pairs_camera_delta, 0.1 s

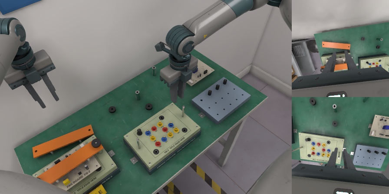R 119 -1 861, 6 63 77, 79 -50 35, 23. L -320 10 748, 7 63 77, 79 -51 34, 35. Base. Camera 819, -7 -63 -77

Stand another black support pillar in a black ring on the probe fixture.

R: position x=+67 y=-30 z=+33 rotation rx=+0.0 ry=+0.4 rz=-0.3 | L: position x=+0 y=+0 z=+0 rotation rx=+0.0 ry=-0.1 rz=+0.1 | base forward=+0 left=+0 turn_left=+0.0
